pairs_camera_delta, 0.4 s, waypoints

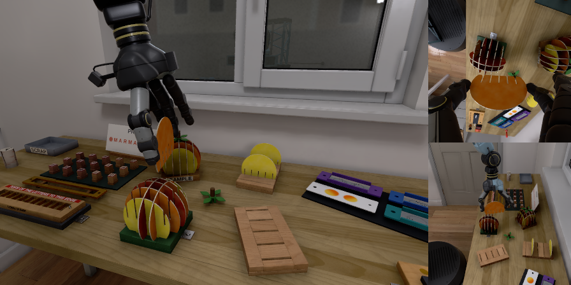R -100 -9 475, 22 92 31, 11 -34 93, 117, tips 0 -73 176, 30 111 167, 0 67 178, -30 111 167. Camera 344, 0 -94 -34

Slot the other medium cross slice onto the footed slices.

position x=-34 y=+27 z=-22 rotation rx=-0.1 ry=+9.9 rz=+3.6 grip=-15 thumb thumb_x=+0 thumb_y=+4 thumb_z=+1 index index_x=+0 index_y=+0 index_z=+0 middle middle_x=+0 middle_y=-5 middle_z=+1 ring ring_x=+0 ring_y=+0 ring_z=+0
